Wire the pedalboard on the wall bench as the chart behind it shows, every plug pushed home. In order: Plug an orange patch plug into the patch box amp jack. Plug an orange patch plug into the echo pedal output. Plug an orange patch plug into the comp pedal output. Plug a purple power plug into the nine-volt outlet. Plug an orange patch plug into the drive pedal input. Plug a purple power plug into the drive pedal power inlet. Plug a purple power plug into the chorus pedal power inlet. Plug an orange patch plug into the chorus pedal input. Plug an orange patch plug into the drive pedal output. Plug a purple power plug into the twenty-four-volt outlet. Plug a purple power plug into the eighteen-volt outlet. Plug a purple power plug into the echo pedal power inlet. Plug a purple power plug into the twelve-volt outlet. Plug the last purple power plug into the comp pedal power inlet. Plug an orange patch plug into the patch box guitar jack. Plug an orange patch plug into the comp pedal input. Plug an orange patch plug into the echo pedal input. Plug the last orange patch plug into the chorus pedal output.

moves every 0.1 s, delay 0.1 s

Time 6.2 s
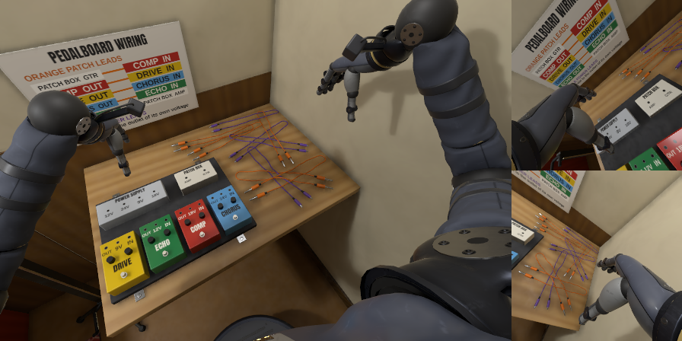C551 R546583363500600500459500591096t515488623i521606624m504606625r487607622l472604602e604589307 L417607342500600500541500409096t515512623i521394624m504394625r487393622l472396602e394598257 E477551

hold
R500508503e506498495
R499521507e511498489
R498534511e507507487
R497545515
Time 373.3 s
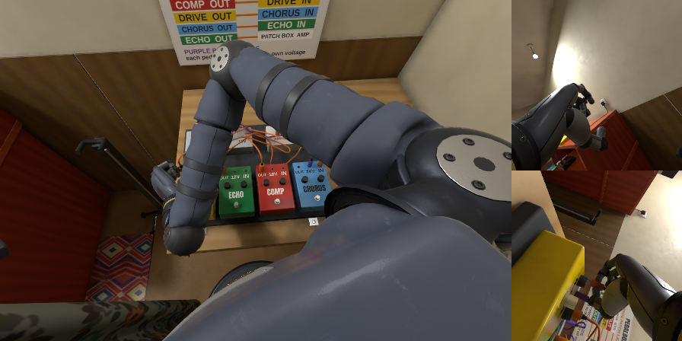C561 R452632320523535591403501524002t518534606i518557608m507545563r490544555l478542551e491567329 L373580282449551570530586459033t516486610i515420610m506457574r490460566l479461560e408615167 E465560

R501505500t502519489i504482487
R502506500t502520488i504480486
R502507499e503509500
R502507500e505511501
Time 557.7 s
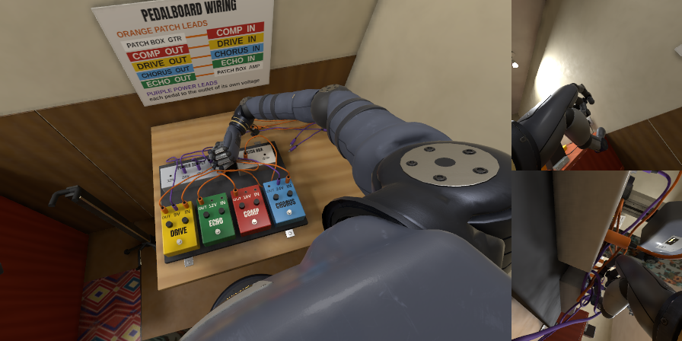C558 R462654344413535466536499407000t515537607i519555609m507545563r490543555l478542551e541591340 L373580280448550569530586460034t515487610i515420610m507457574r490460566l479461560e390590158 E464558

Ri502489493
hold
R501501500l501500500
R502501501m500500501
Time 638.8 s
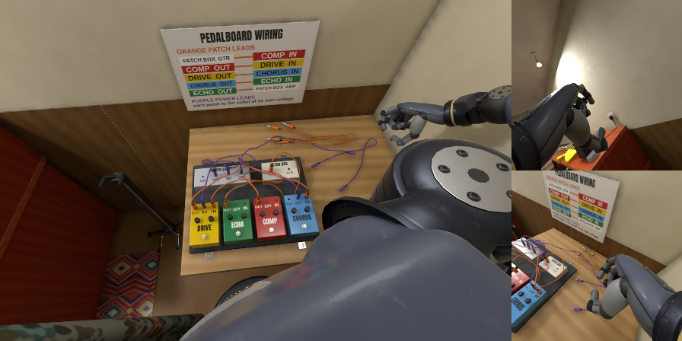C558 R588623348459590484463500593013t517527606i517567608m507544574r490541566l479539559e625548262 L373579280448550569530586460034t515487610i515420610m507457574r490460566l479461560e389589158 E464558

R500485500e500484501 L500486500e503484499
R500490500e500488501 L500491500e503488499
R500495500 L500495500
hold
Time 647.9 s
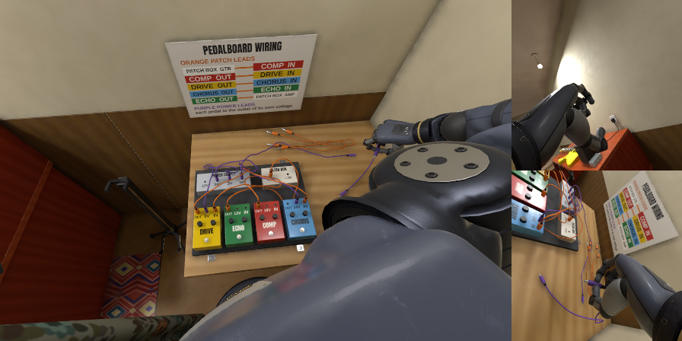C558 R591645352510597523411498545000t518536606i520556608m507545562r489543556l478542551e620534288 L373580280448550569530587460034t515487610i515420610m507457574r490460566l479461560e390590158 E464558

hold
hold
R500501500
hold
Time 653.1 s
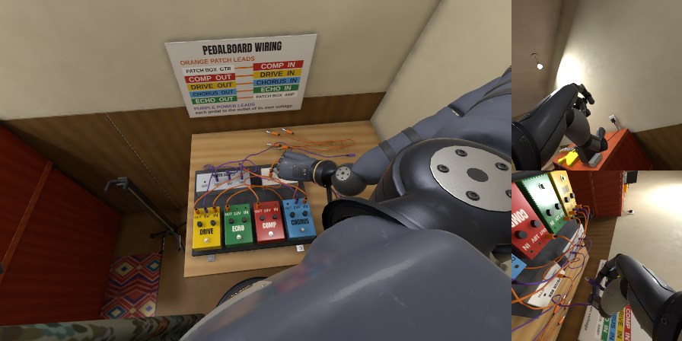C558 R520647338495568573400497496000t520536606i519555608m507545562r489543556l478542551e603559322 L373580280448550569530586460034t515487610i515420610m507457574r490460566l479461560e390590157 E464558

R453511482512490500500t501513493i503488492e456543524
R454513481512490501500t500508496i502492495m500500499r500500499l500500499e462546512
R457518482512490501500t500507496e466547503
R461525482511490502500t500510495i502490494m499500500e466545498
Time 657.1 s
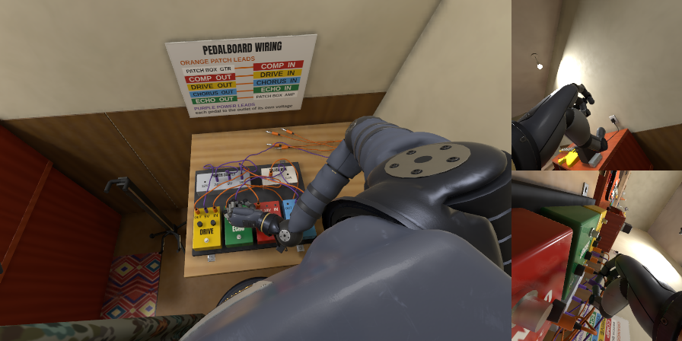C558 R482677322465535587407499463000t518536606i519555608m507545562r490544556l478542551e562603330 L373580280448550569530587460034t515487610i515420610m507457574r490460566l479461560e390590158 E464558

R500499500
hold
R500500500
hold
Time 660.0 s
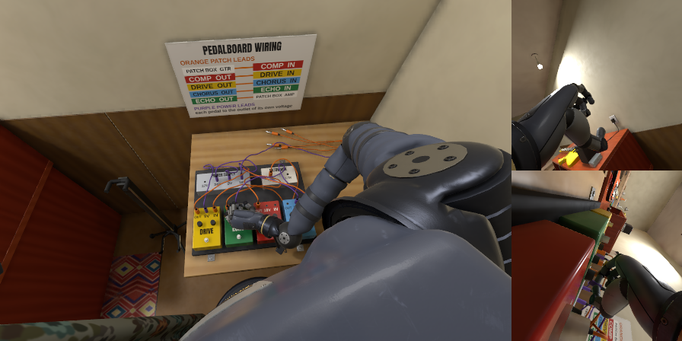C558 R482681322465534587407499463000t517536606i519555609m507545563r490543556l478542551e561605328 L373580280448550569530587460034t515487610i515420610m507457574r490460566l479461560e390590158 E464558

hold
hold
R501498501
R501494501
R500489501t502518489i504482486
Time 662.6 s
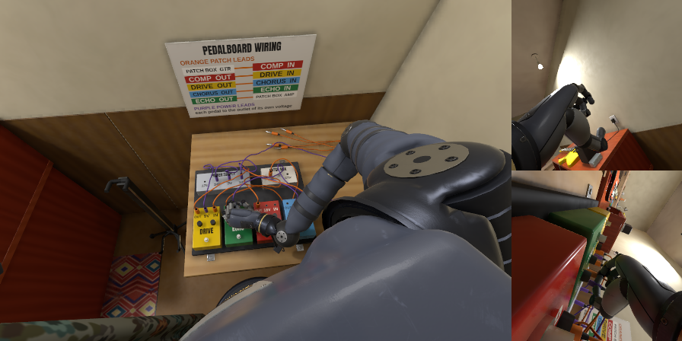C558 R480680322465534587407499463000t517535606i519554608m507545563r490544556l478542551e560605329 L373580280448550569530587460034t515487610i515420610m507457574r490460566l479461560e390590158 E464558

R503504501t503521487
R503504500
R503504500
R503502502
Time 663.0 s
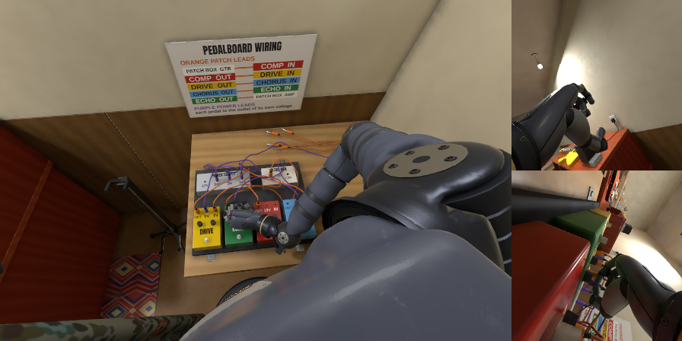C558 R481681321465535587407499463000t518536606i519554608m507545563r490544556l478542551e561605328 L373580280448550569530587460034t515487610i515420610m507457574r490460566l479461560e390590158 E464558

R503502503
hold
R501503502
R501503502
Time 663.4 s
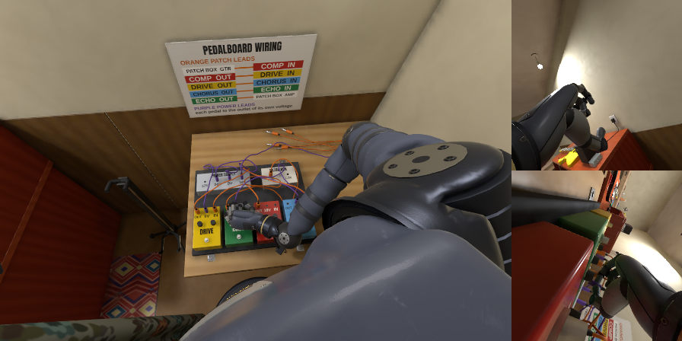C558 R482681322465535587407499463000t518536606i519555608m507545563r490544556l478542551e561605328 L373580280448550569530587460034t515487610i515420610m507457574r490460566l479461560e390590158 E464558

hold
hold
R501498502
R501494502
R500489502t502519488i504482486
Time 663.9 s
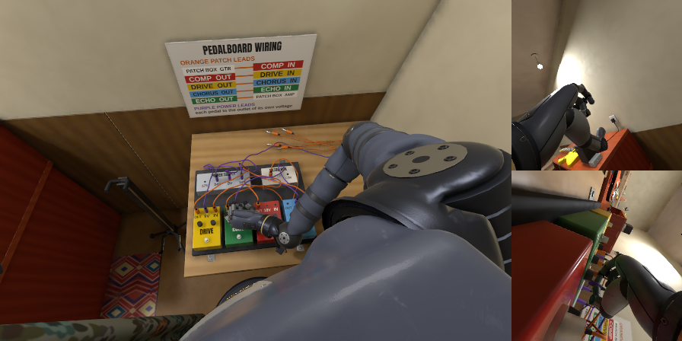C558 R482680322465535587407499463000t518536606i519554608m507545563r490544556l478542551e561605328 L373580280448550569530586460034t515487610i515420610m507457574r490460566l479461560e390590158 E464558

R501487500t501515492i503485490m500500499r500500499
Rt501510495i502489493
R500497499
hold
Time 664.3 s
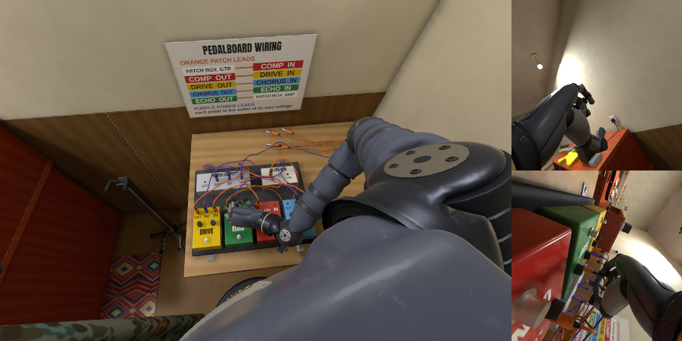C558 R482676322465535587407499463000t517536607i519554609m507545562r490544555l478542550e563603329 L373580280448550569530587460034t515487610i515420610m507457574r490460566l479461560e390590158 E464558

hold
hold
R499506504e494501501
R497510507
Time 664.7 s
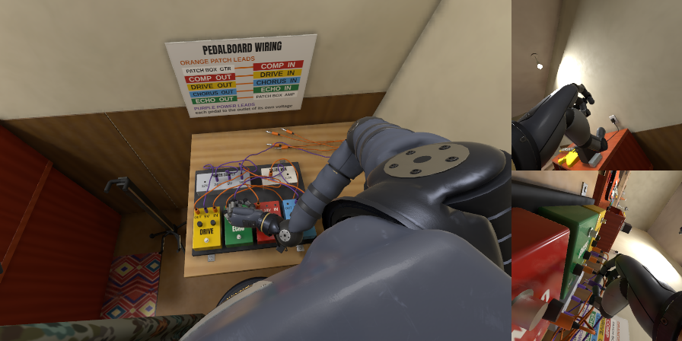C558 R482677322465535587407499463000t518536607i519555609m507545562r490544555l478542550e563603329 L373580280448550569530586460034t515487610i515420610m507457574r490460566l479461560e390590158 E464558

R497509506
R498507503t501512493m500500501
R497506503t502515492i502487491
R498506503t502517491i503486490
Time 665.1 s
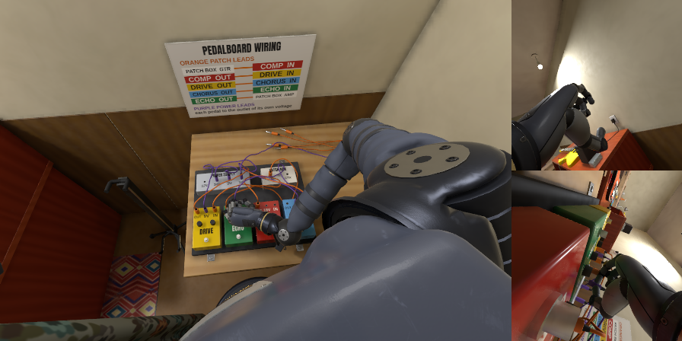C558 R481680324465534587407499463000t517535607i519554608m507545562r490544555l478542550e560604330 L373580280448550569530587460034t515487610i515420610m507457574r490460566l479461560e390590158 E464558

R498506502t502519489i503484488
R499506501t502520488i504482487
R500506500t503522486i505481485
R501506500
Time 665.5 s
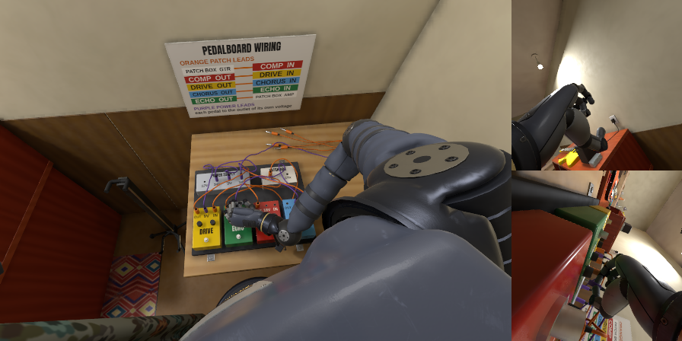C558 R481680323464534587407498463000t518535607i519554609m507545563r490544555l478542550e560604329 L373580280448550569530587460034t515487610i515420610m507457574r490460566l479461560e390590158 E464558

R502506499
R501504500
R500502499
hold
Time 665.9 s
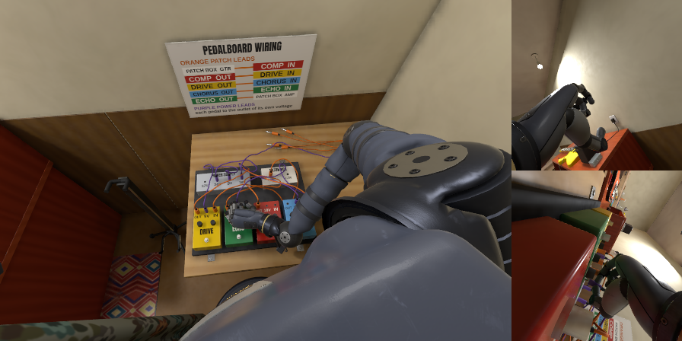C558 R483681322465535587407499463000t518536607i519554609m507545563r490544555l478542550e561605328 L373580280448550569530587460034t515487610i515420610m507457574r490460566l479461560e390590158 E464558

R499503499
R499504499
hold
hold
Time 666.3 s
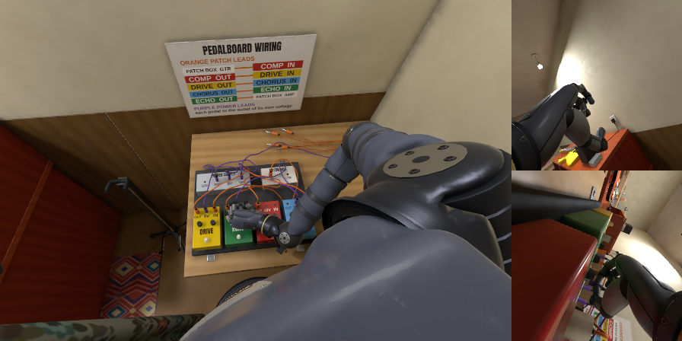C558 R482682322465534587407499463000t517536607i519554609m507545563r490544555l478542550e561605328 L373580280448550569530587460034t515487610i515420610m507457574r490460566l479461560e390590158 E464558

hold
R500498500
R500494500
R500489500t503520488i504482486
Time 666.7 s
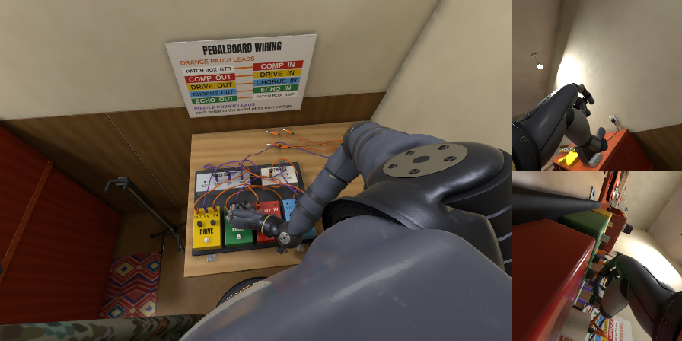C558 R482681322465535587407499463000t518536606i519555609m507545563r490544555l478542550e561605328 L373580280448550569530586460034t515487610i515420610m507457574r490460566l479461560e390590158 E464558

R500487500t502515492i504485490m500500499
R500492500t501511494i502489493
hold
hold
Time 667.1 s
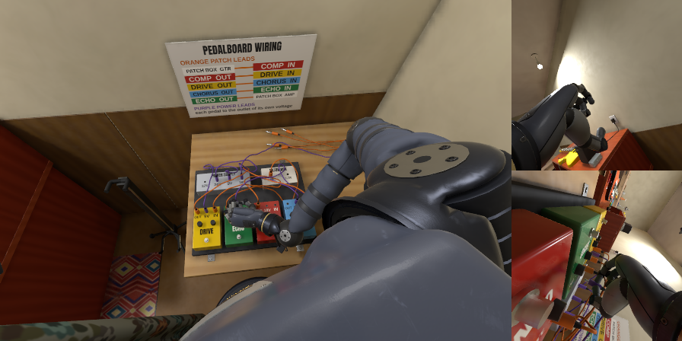C558 R482677322465535587407499463000t518536607i521555609m507545562r490544555l478542550e563603329 L373580280448550569530587460034t515487610i515420610m507457574r490460566l479461560e390590158 E464558

R500500500t501511494
hold
R500499499
R501495499
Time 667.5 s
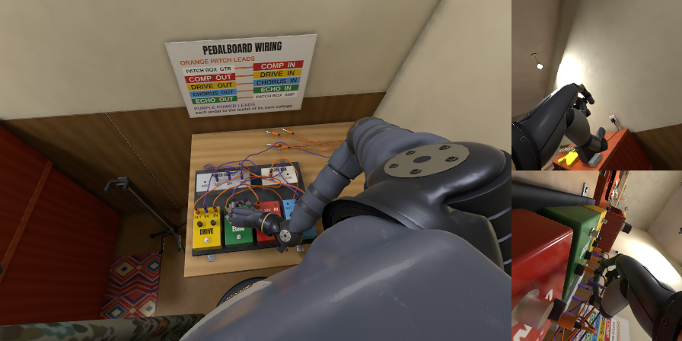C558 R482677322465535587407499463000t517536607i523554609m507545562r490544555l478542550e563603329 L373580280448550569530586460034t515487610i515420610m507457574r490460566l479461560e390590158 E464558

R501492500e500495504
R500491501
R499492501
R500496500
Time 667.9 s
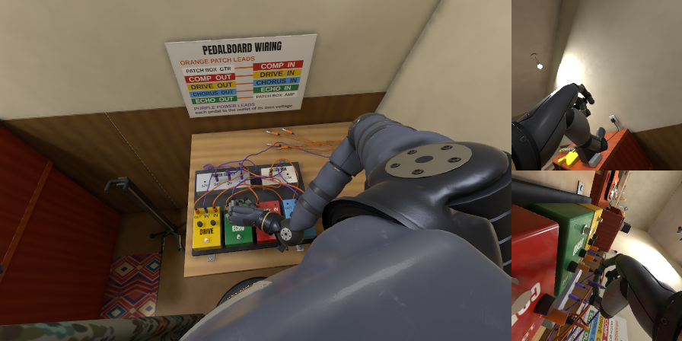C558 R482674322465535587407499463000t517536607i523554609m507545562r490544555l478542550e563601330 L373580280448550569530586460034t515487610i515420610m507457574r490460566l479461560e390590158 E464558

hold
Rt503511494m500500501
hold
hold
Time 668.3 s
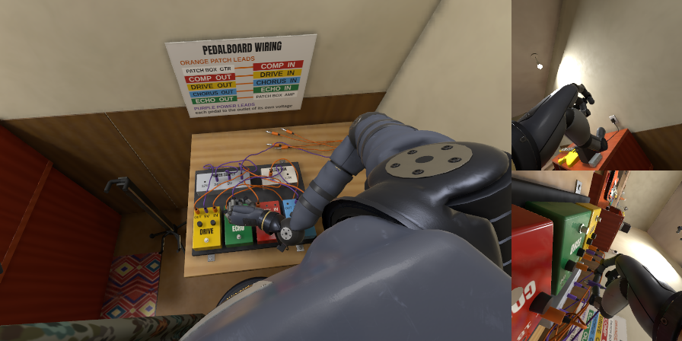C558 R482673322465535587407499463000t518535607i523554609m507545562r490544555l478542550e564600331 L373580280448550569530587460034t515487610i515420610m507457574r490460566l479461560e390590158 E464558

R499504501
R498509503
R497512502
R497513500
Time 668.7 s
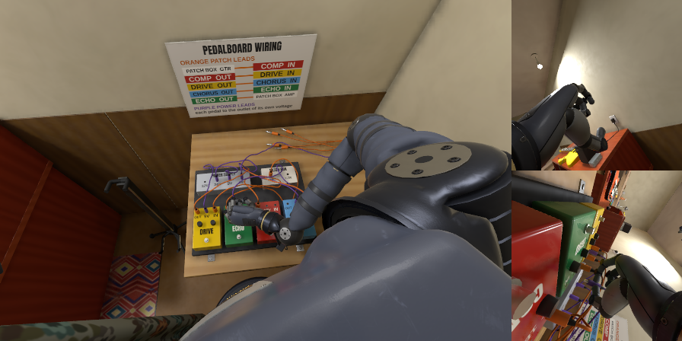C558 R482676323465535587407499463000t518535607i523554609m507545563r490544555l478542550e562602330 L373580280448550569530586460034t515487610i515420610m507457574r490460566l479461560e390590158 E464558

R498511500
R499507500
Rt503514492i499488491
R500504502t504516491i500486490
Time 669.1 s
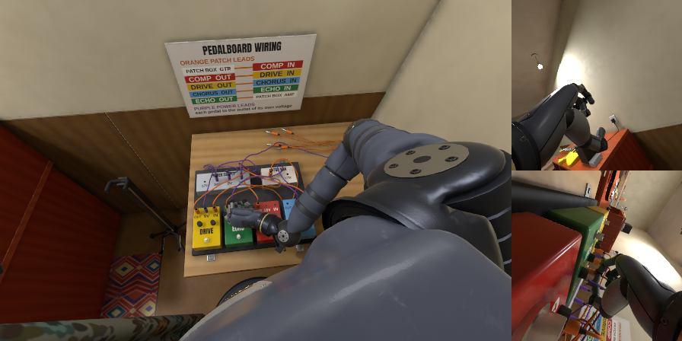C558 R481679322465535587407499463000t518535607i522554609m507545563r490544555l478542550e561604329 L373580280448550569530587460034t515487610i515420610m507457574r490460566l479461560e390590158 E464558

Rt504518489i501484488
Rt504520488
Rt502518489i503485489
Rt502520488i504483488
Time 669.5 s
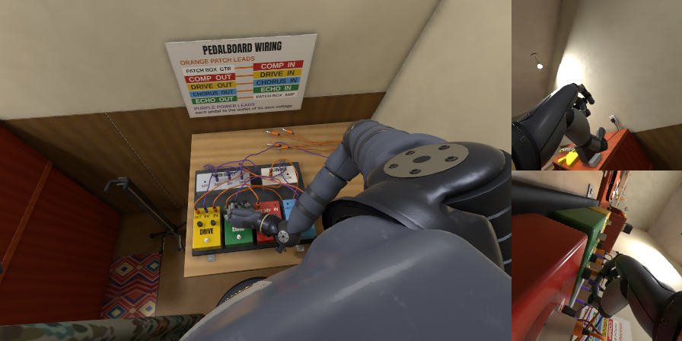C558 R481680322465535587407499463000t520536607i519554608m507545563r490544555l478542550e561604329 L373580280448550569530587460034t515487610i515420610m507457574r490460566l479461560e390590158 E464558

R499500502
R499501503
R499502503t502518489i504485489
R499503503t502520488i504483488
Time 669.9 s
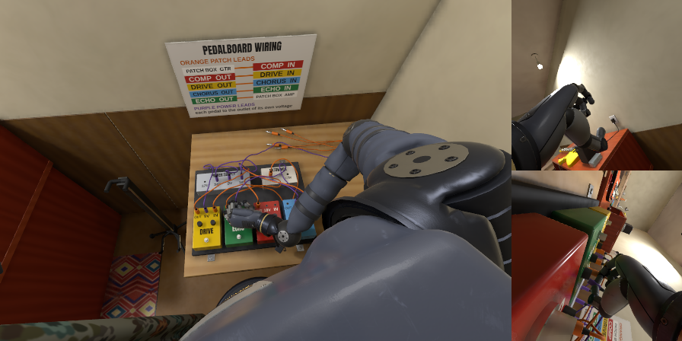C558 R481680322465535587407499463000t520536607i519554608m507545563r490544555l478542550e561604329 L373580280448550569530587460034t515487610i515420610m507457574r490460566l479461560e390590158 E464558

R500504502t502522486i504481486
R501504501
R502504501
R502504500
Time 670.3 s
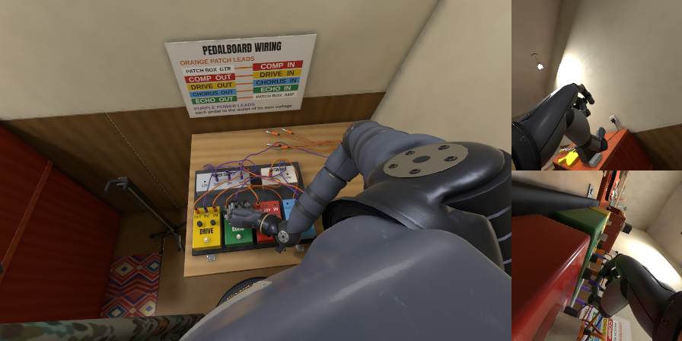C558 R481680322465534587407498463000t520536607i519554609m507545563r490544555l478542550e561605329 L373580280448550569530587460034t515487610i515420610m507457574r490460566l479461560e390590158 E464558

hold
R500503501
R499503502
hold
hold
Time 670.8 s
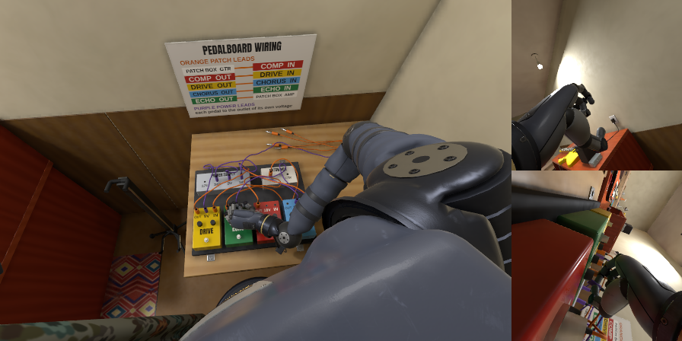C558 R482681322465535587407499463000t520536607i519554609m507545563r490544555l478542550e561605328 L373580280448550569530587460034t515487610i515420610m507457574r490460566l479461560e390590158 E464558

R499503502
hold
hold
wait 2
R500502502
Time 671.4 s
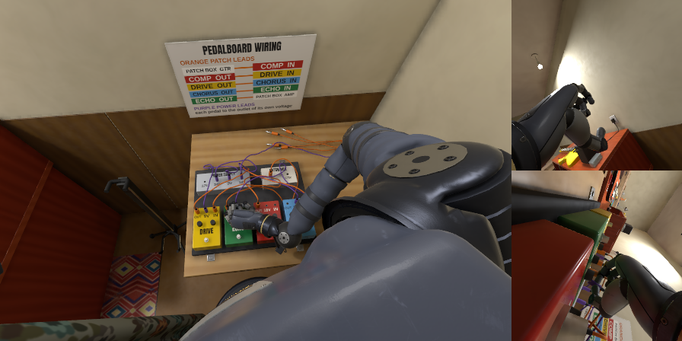C558 R482681322465535587407499463000t519536607i519554608m507545563r490544555l478542550e561605328 L373580280448550569530587460034t515487610i515420610m507457574r490460566l479461560e390590158 E464558

R500501503
R500501503
R501501504
R500501505
R499501505
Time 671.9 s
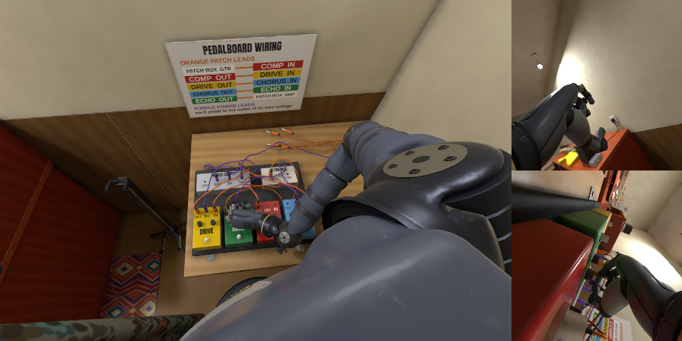C558 R482681322465535587407499463000t519536607i519554609m507545563r490544555l478542550e561605328 L373580280448550569530587460034t515487610i515420610m507457574r490460566l479461560e390590158 E464558

R499501504
R500502503
R501502502
R502502502
R501502502
R500503503
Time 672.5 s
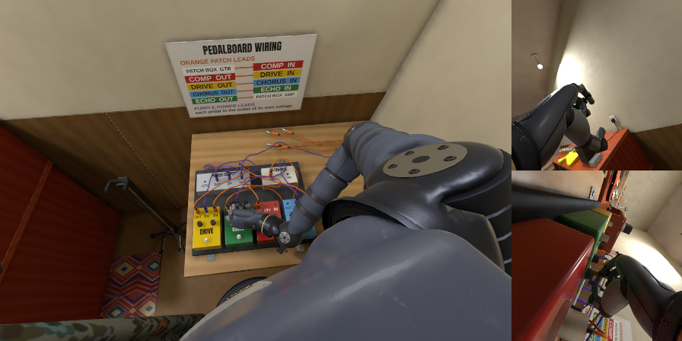C558 R482681322465535587407499463000t519536607i519554609m507545563r490544555l478542550e562605328 L373580280448550569530587460034t515487610i515420610m507457574r490460566l479461560e390590158 E464558

hold
hold
hold
R500499503e497498502
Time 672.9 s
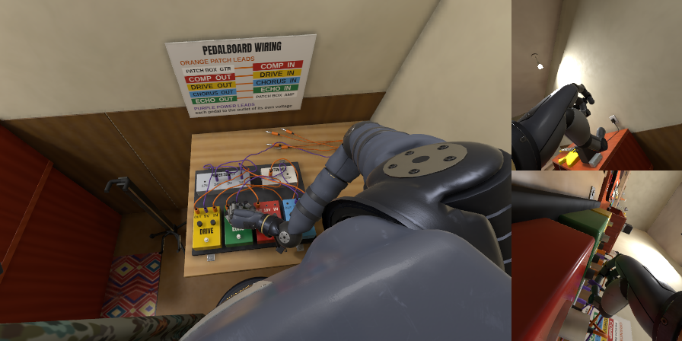C558 R482681322465535587407499463000t519536607i519554609m507545563r490544555l478542550e561605328 L373580280448550569530587460034t515487610i515420610m507457574r490460566l479461560e390590158 E464558

R500497503
R498496503
R497498503
Rt501521486i504481485
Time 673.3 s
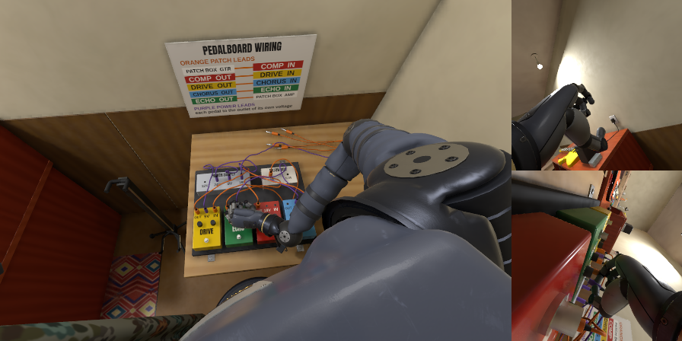C558 R482680322465535587407499463000t519536607i519554609m507545563r490544555l478542550e561604329 L373580280448550569530586460034t515487610i515420610m507457574r490460566l479461560e390590158 E464558

hold
hold
hold
R498502501
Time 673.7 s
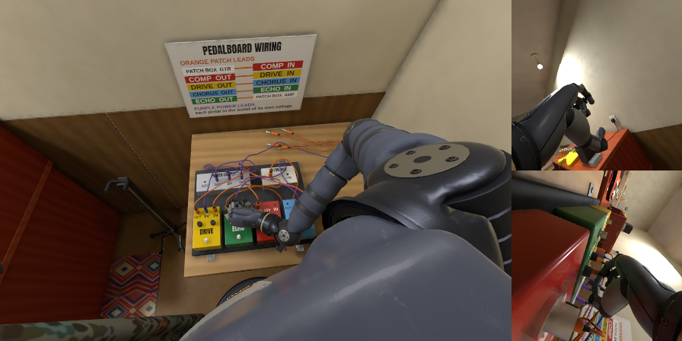C558 R482680323465535587407499463000t519536607i519554609m507545563r490544555l478542550e561604329 L373580280448550569530587460034t515487610i515420610m507457574r490460566l479461560e390590158 E464558

R498503501
R499504501
R499505501
hold
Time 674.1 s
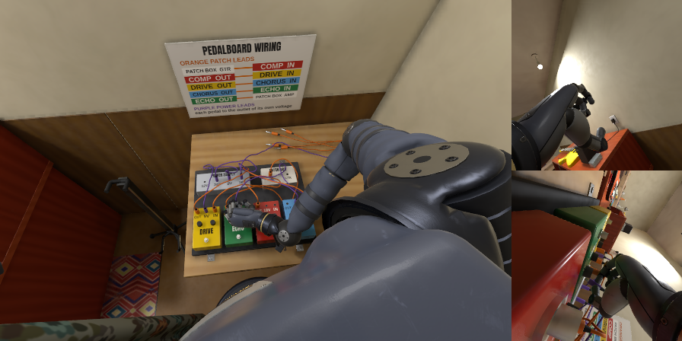C558 R481680323465534587407499463000t519536607i519554609m507545563r490544555l478542550e560604329 L373580280448550569530587460034t515487610i515420610m507457574r490460566l479461560e390590158 E464558

R499506502
hold
hold
R499503502
R499500501
